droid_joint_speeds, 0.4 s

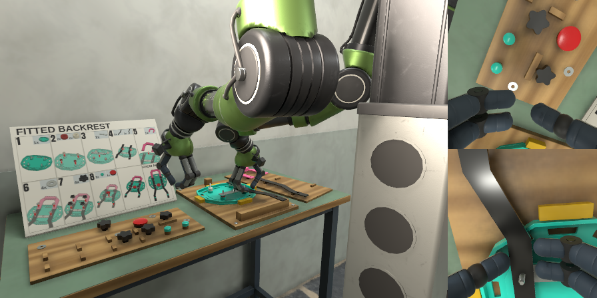R joints -34 6 72 -36 -102 -57, 416 -79 37, 0 -5 -100, -2 100 -5, 21, tips 0 -20 130, 12 18 131, -12 18 131. L joints -13 -24 113 -28 -54 -137, 379 199 114, 6 2 -100, 93 35 6, 14, tips 0 16 130, 12 -15 130, -12 -15 130. Torso joints 813. Base. Camera -286 511 355, 81 -56 -19, -57 -82 0

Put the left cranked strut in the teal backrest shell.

[0.06, -0.09, 0.26, -0.06, -0.09, -0.18, 0.81, 0.000, 0.000, 0.000, 0.000, 0.000, 0.000, 0.000, 0.000, 0.000, 0.00, 0.00, 0.00, 0.00, 0.00, 0.00, 0.89, 0.000, 0.000, 0.000, 0.000, 0.000, 0.000, 0.000, 0.000, 0.000, 0.000, 0.000, 0.000, 0.000]
